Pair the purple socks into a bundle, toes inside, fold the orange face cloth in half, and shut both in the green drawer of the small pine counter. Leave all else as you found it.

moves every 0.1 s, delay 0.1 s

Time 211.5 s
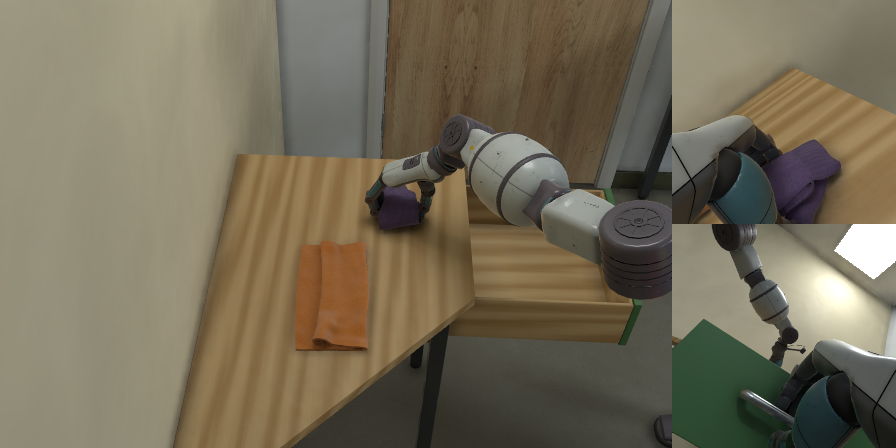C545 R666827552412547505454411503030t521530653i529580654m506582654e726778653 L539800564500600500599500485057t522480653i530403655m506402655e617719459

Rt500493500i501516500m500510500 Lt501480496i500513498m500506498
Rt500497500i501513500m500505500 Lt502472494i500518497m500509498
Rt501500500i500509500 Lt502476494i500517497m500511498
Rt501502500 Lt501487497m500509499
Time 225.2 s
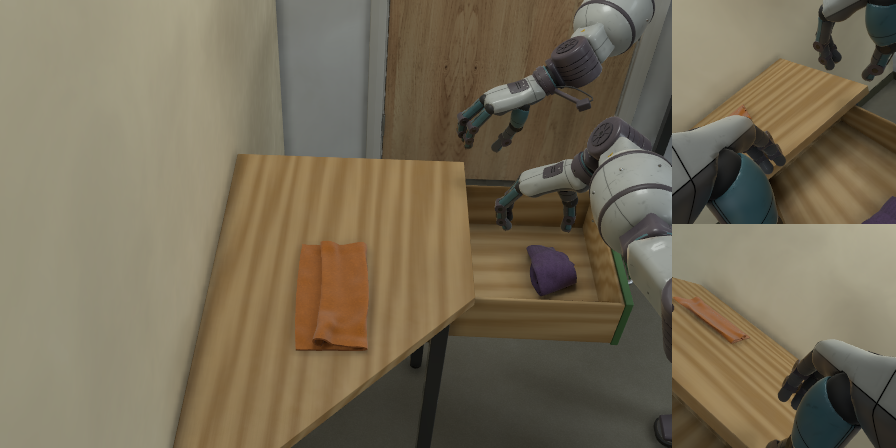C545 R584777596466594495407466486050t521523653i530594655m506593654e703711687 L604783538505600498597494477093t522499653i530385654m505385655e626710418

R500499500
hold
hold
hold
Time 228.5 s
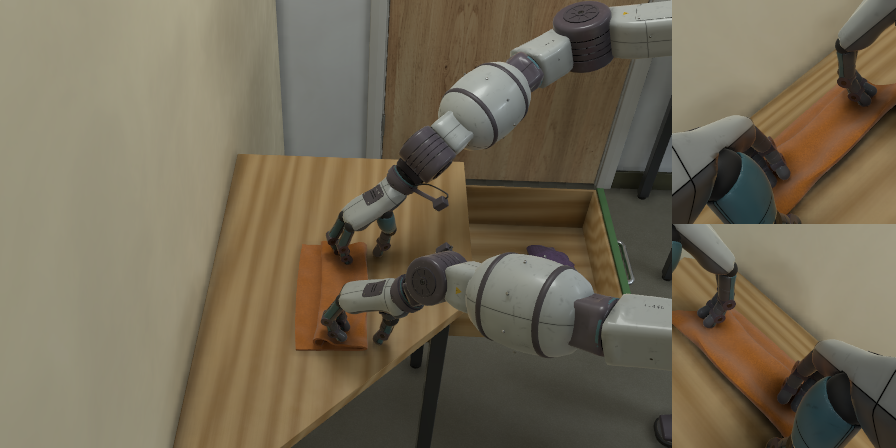C545 R516799535493600498403493477043t522526653i530589654m506590654e632725615 L516800482494600502596506474045t521475653i530410655m506410654e631710410

R498505500t500503500i500495500m500496500 L498505501t500495500i500505500m500505500
R498505500t500503500i500495500m500496500 L498505501t500496500i500505500m500504500
R498505500t500503500i500495500m500496501 L498505501t500496500i500505500m500504500
R497505500t500503500i500495500m500496501 L498505501t500496500i500505500m500504500
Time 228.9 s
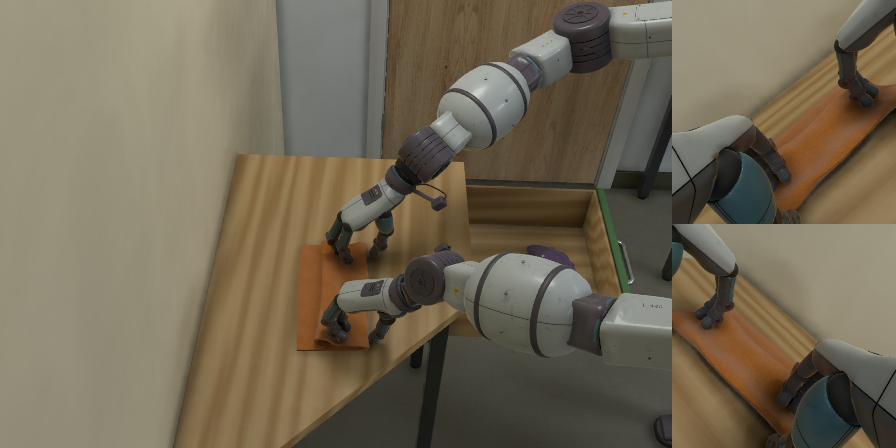C545 R516799535493600498403493477034t522530653i530585655m506585654e631725614 L515800483494600502596506474033t521469653i530415655m506415654e630710410

R497505500t500503500i500495500m500496500 L498505501t500496500i500506500m500504501
R497505500t500503500i500495500m500495500 L498505501t500496500i500506500m500504501
R498505500t499504500i500494500m500496500 L498505501t500495500i500506500m500504500
R498506500i500494500m500496501 L497505501t500495500i500507500m500505500
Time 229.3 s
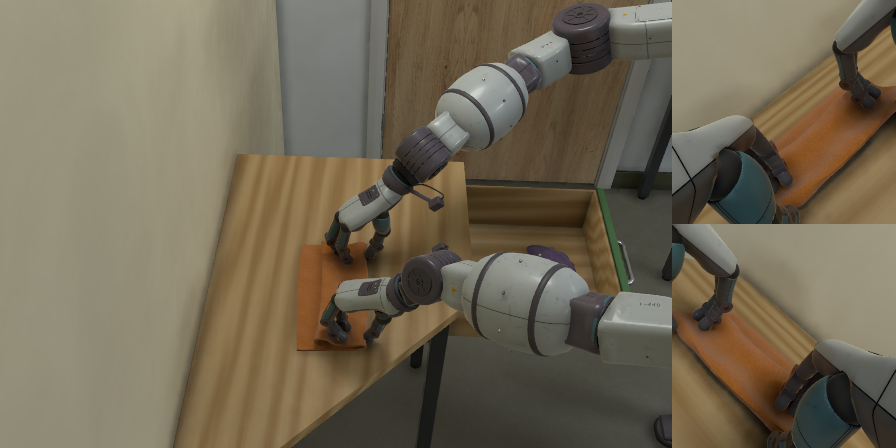C545 R514799534494600498403493477027t522533653i530580655m506581654e631725613 L514800483494600502596507474025t521465653i530420655m506420654e630710411

R498506500t500504500i500494499m500496500 L497505501t500495500i500507500m500505500
R497506500t500504500i500493499m500496500 L498506501t500495500i500507499m500505500
R497506500t500504500i500494500m500495500 L498506501t500495500i500508499m500505500
R498506500t500504500 L498506501t500495500i500503499m500505500
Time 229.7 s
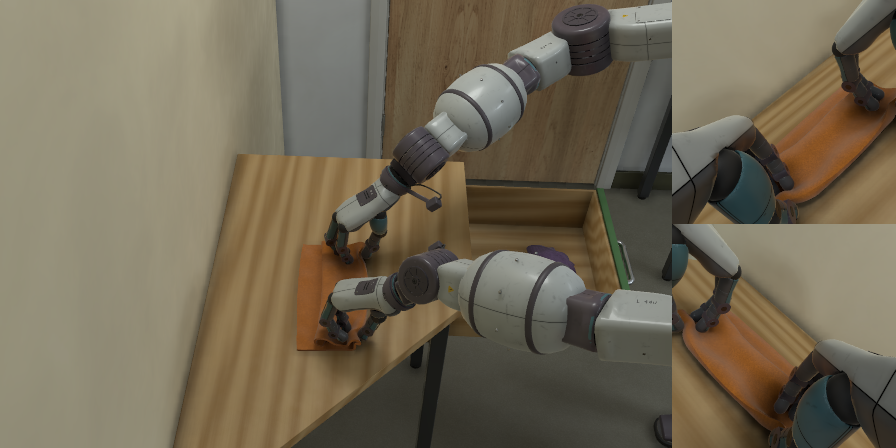C545 R513799534494600498403493477018t522537653i530575655m506576654e630725611 L512800483494600502596506474013t522459653i530426655m506425654e629710413

R498506500t500505500i500495500m500496501 L498506501t500493499m500505500
R497506500t500505500i500493499m500496500 L498506501t500498499m500505500
R497506500t500506500i500493500m500495500 L498506501t500492498i500504499m500502499
R497506500t500502499i500493499m500495500 L497506501t501481494i500511497m501504498
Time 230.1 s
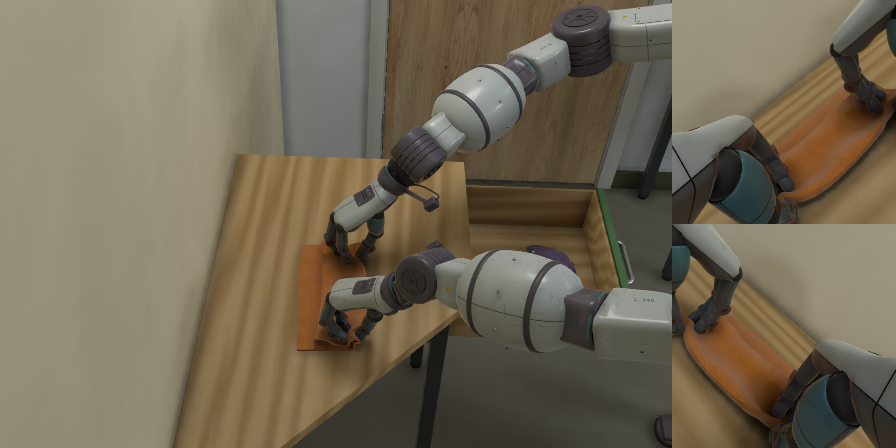C545 R512798534494600498403494477009t522540654i530568655m506570655e630725610 L511800484494600502596506474009t522459654i530429655m505430655e628710414

R497506500i500493499m500495500 L497506501t502471490i500516494m501507496
Ri500496499m500495500 Lt502468488i499517493m501508497
R499505500i500498499m500495500 L499503501m500507497
R499494500500499499500t501510498i500496498m500499499e497493500 L499492501500501499500i499517493
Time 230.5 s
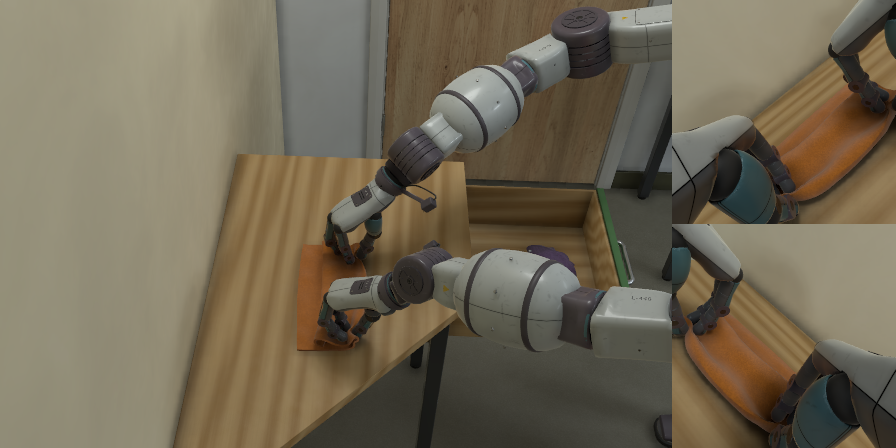C545 R511798533494600499403494477006t521537654i530563655m506565655e629725609 L510800484494600502596506474002t524455654i530433654m506433653e628711415

R497482500500498499500t502521494i499489495m500496497e497487503 L497480501m500506498
R496471500500498500500t503531490i499485493m501493495e497484504 L496470502500502500500t502470488
R498471499500498500500t503533488i499483492m501492496e497486503 L498470502500503500500
R499480499 L500481501i500519492m501506497
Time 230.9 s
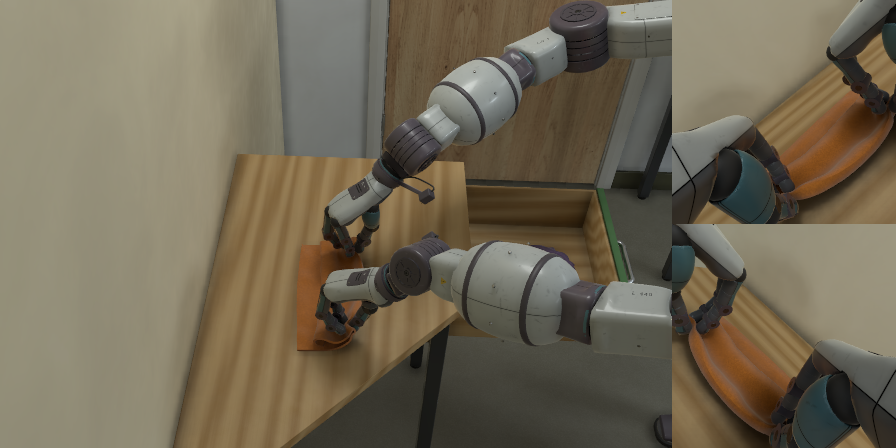C545 R510792533495600499403494475001t521539654i530559654m506561652e628721610 L509793484495600502596506472001t523454654i529432654m505434653e628707414

R500493500500499499500 L500494500
Ri500480491
hold
hold
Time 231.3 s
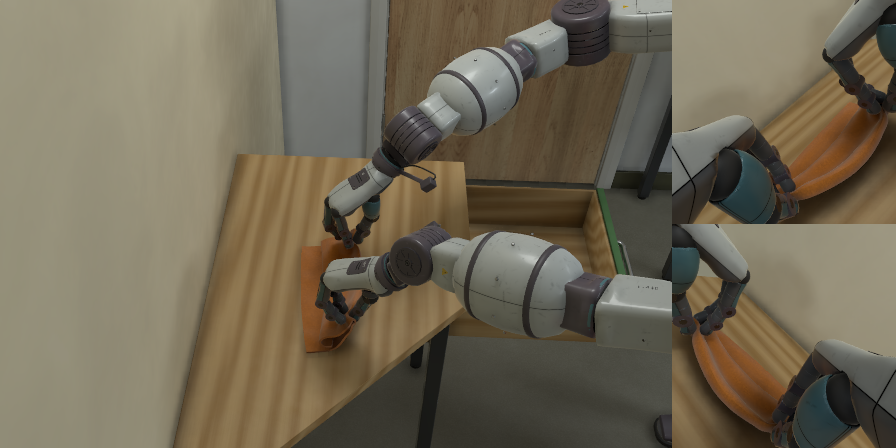C545 R510787533495600499404495473000t520542653i528562655m507560652e628718610 L509788485495600502595506471001t524454654i530432654m506434653e628705413

Rt504531489
L501499500
R500501500m500495498
Rm500494498
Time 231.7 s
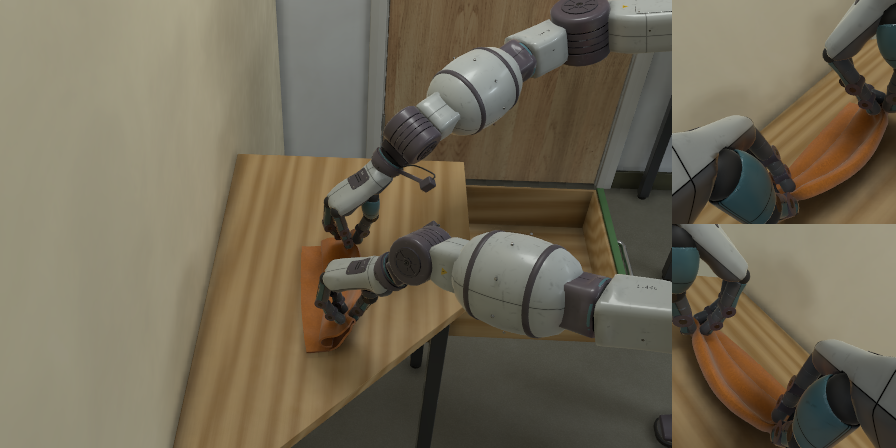C545 R510787533495600499404495473000t521542654i529562655m507560652e628718610 L509788485495600502595506471001t524454654i530432654m506434653e628704413

Rt504531488
hold
Rm500494497
R503489500500500501500 L503489500
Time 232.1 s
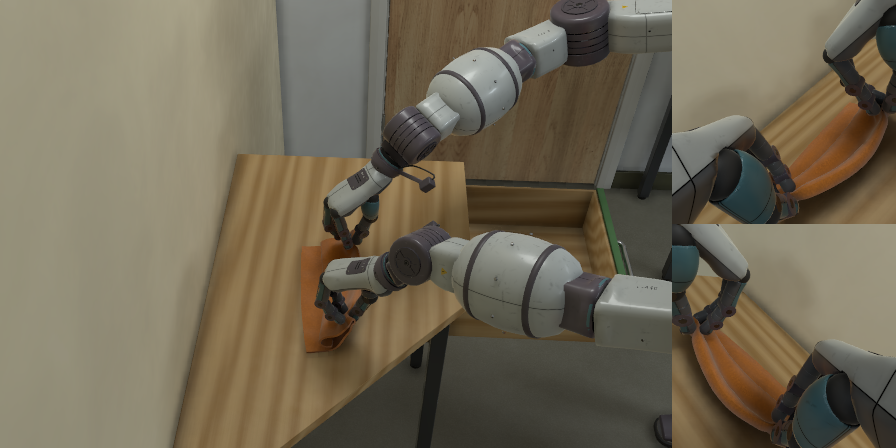C545 R510787533495600499404495473000t521542654i530562655m506559653e628718610 L509788485495600502595505471001t524454654i530432654m506434653e628704413

R507469500500499502500 L507469500500501501500e505483487
R513453502499498502500 L513453501500502502500e510475479
R520450503499498502500 L521450502500502503500e512475476
R529461507499499502500 L529461506501502502500e513481476
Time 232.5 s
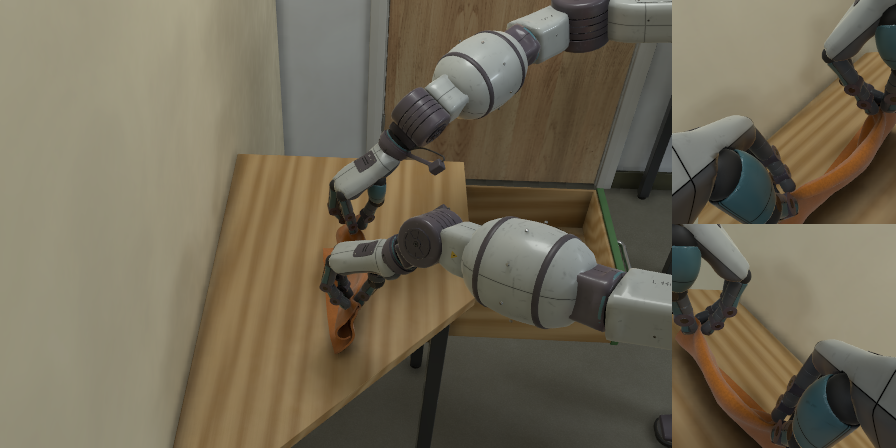C545 R513774533492600498404492472000t521543654i530562655m506559652e629714616 L512775485493600502595508469001t524454654i530432654m506434653e630699408

R539476512499500502500 L537477511501502501500e515488476
R546490516499502501500 L543491515501501501500e516495477
R549497518500502501500 L547498518501501501500e515499480
R551500518500502501500 L548499518501501501500e514502482
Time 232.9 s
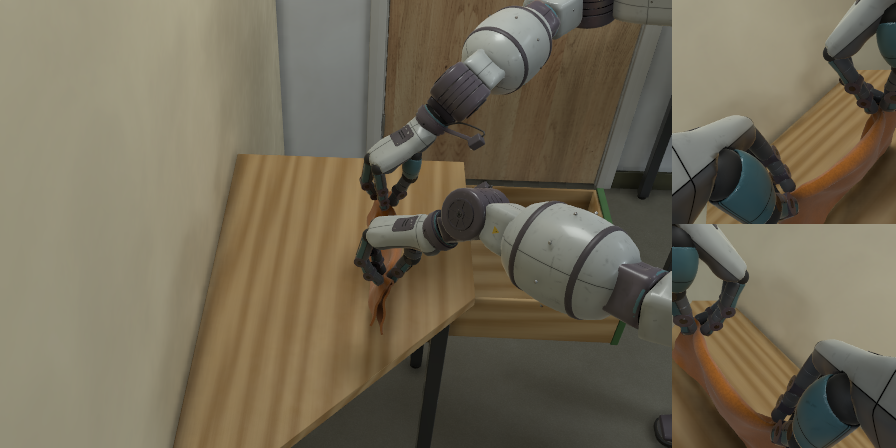C545 R530764538488599497404488473000t521543654i530562655m506559652e636710632 L528766490489599503594512468001t524454654i530432654m506434653e636693398

R551501519500502501500 L548501518500501501500e513504484
R550502521499502500500 L547502521501501501500e510504488
R547502525499502500500 L545503525501501501500
R544505530500501500500 L543505529
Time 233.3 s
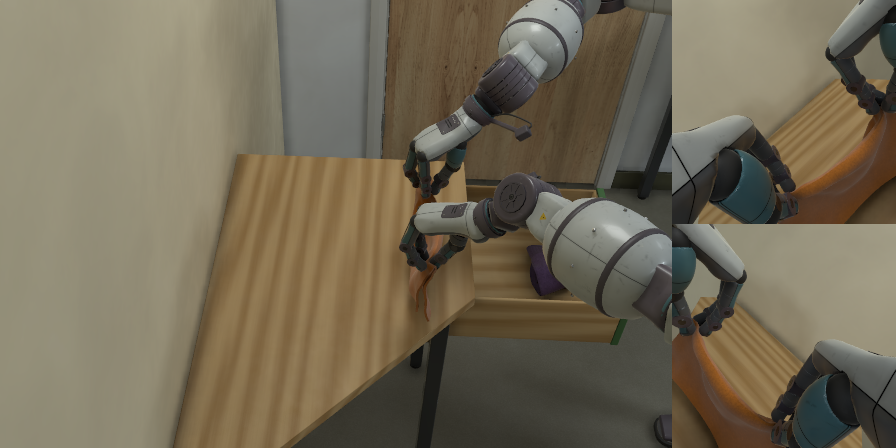C545 R550764546485599497404485476000t521543654i530562655m506559652e647711649 L548765498486599505593515467001t524454654i530432655m506434653e641694391

R541506534500501501500e536499537 L540505534500500501500
R539507537499501501500e539497537 L539505537501500502500
R538507538499501501500e542497536 L539507538
R538506538500500501500e544497534 L538507537501500501500
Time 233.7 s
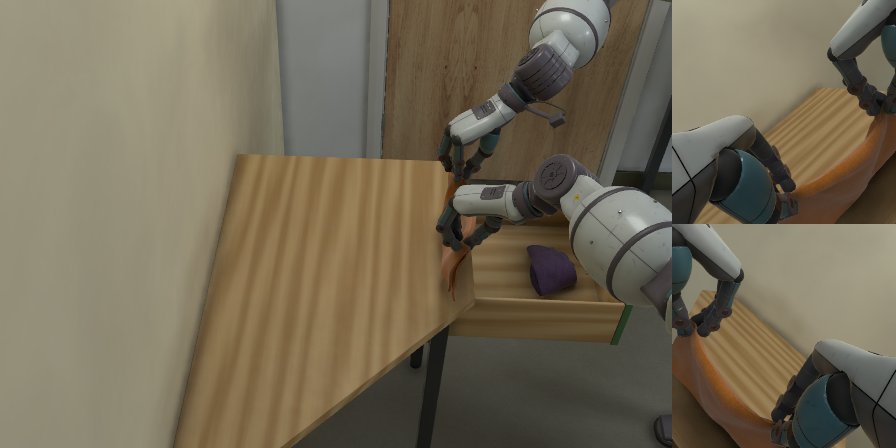C545 R565766558483598496404483478000t521543654i530562655m506559652e662711664 L563767510484599506593517467001t524454654i530432655m506434653e641699393

R538506538500500501500e547496533 L537506537500499502500
R536510536499500502500e547497529 L536510536500499502500
R534516532499501502500e544497525 L535516533501499502500
R528526524499501502500 L528526524501499502500m500507497
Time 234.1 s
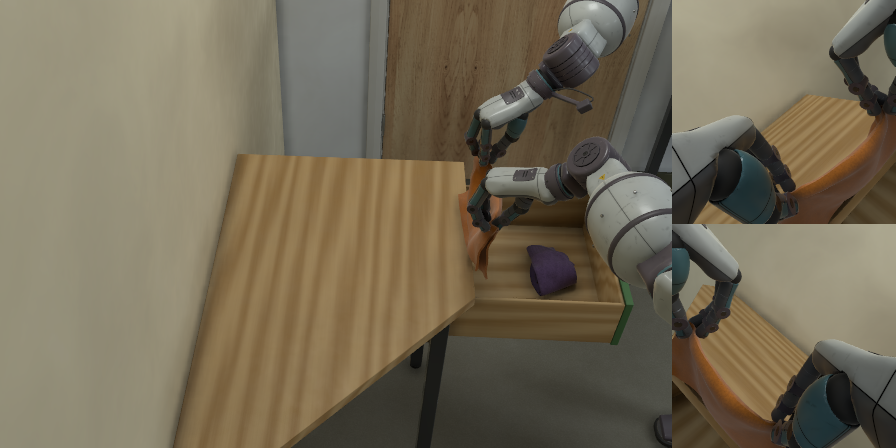C545 R581769574480598496405479478000t521543654i530562655m506559652e682710678 L578770525481598506593520468001t524454654i530432655m506434653e636704400

R519535512499502502500 L519536512501499503500e499527511
R511533503500501502500 L510533503e502521505
R504518499 L504517499
L501504499500500501500
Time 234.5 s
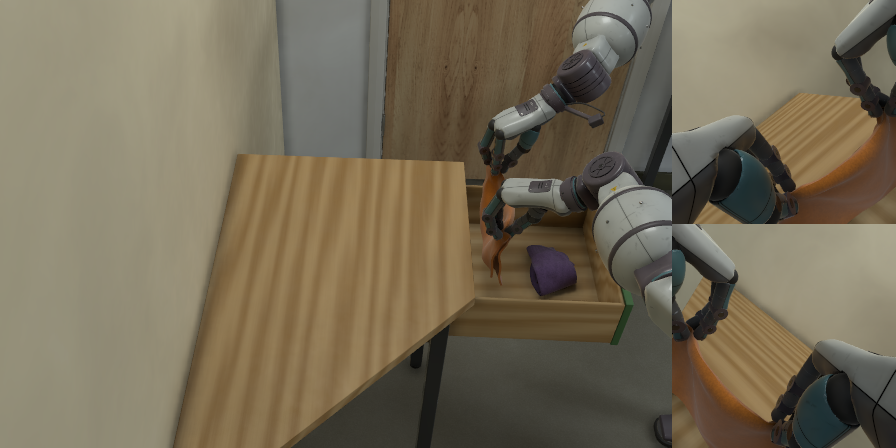C545 R590782580476597495405476480000t521543654i530563655m505559652e692714682 L587783532477597507592524470001t524454654i530432655m505434653e634714406

Lt501470488
L500500500500500500500
hold
hold
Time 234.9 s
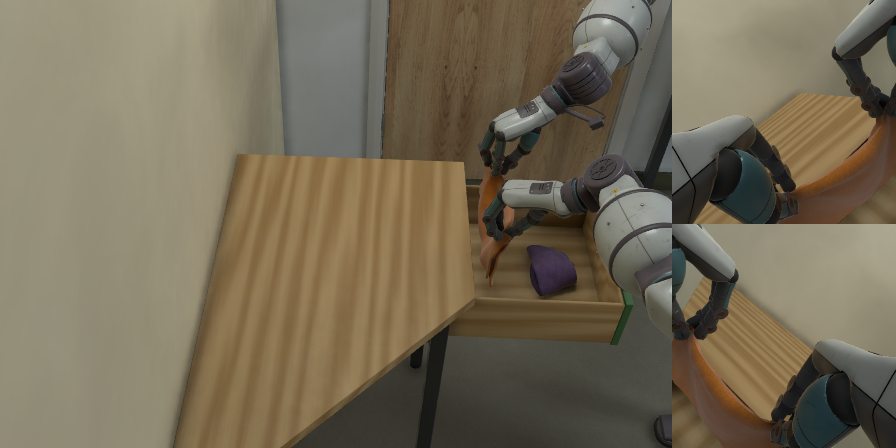C545 R590782580476597495405475480000t521543654i530563655m506559652e692714682 L587783532477597507592524469001t524454654i530431655m505434653e635715406

R499501500
hold
hold
hold
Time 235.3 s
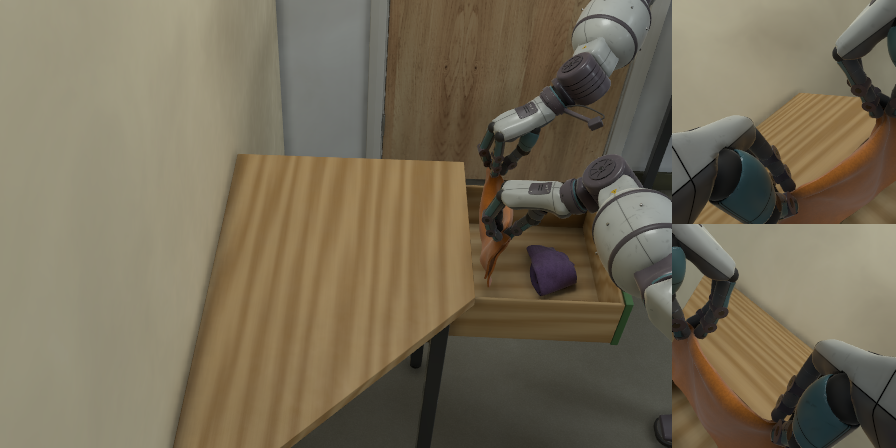C545 R590782580476597495405476480000t521543654i530563655m506559652e692714682 L587783531477597507592524469001t524454654i530431655m505434653e635715406

hold
R499500500
hold
hold
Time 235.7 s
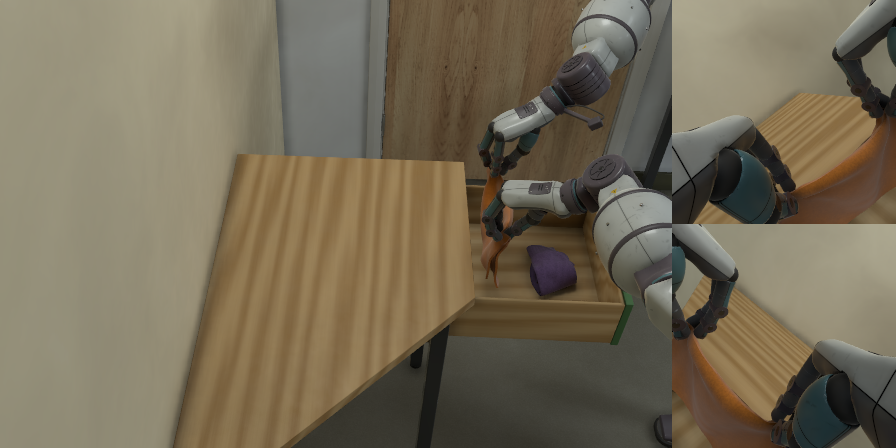C545 R589782580476597495405476480000t521543654i530563655m506559652e692714682 L587783531477597507592524469001t524454654i530431655m505434653e635715406

hold
hold
hold
hold
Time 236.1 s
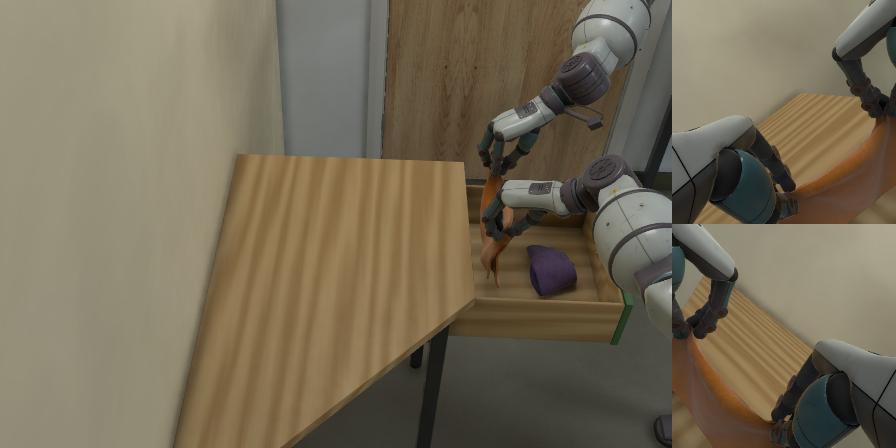C545 R589782580476597495405476480000t521543654i530563655m506559652e692714682 L587783531477597507592524469001t524454654i530431655m505434653e635715406

hold
hold
hold
hold
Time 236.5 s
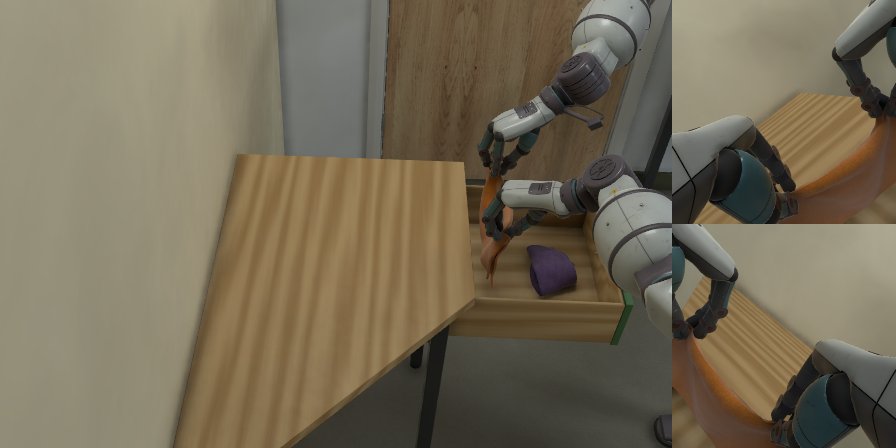C545 R589782580476597495405476480000t521543654i530563655m506559652e692714682 L587783531477597507592524469001t524454654i530431655m505434653e635715406

hold
hold
hold
hold
